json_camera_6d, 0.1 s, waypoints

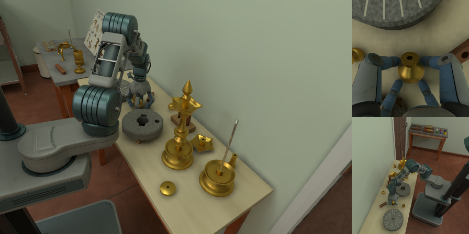R -195 -63 1167, -12 77 63, 99 14 3, 64, tips 0 -42 157, 43 0 158, 0 41 158, -40 0 157. Base. Camera 698, 10 -79 -61
{"arm": {"position": [-0.195, -0.063, 1.167], "rotation": [0.063, -0.626, 0.777, 0.990, 0.136, 0.029], "gripper": 0.064, "thumb": [0.000, -0.042, 0.157], "index": [0.043, 0.000, 0.158], "middle": [0.000, 0.041, 0.158], "ring": [-0.040, 0.000, 0.157]}, "base": [0.000, 0.000, 0.000]}

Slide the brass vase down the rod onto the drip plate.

{"arm": {"position": [-0.195, -0.063, 1.168], "rotation": [0.066, -0.630, 0.774, 0.990, 0.141, 0.030], "gripper": 0.061, "thumb": [0.000, -0.040, 0.157], "index": [0.039, 0.000, 0.157], "middle": [0.000, 0.041, 0.158], "ring": [-0.041, 0.000, 0.157]}, "base": [0.000, 0.000, 0.000]}
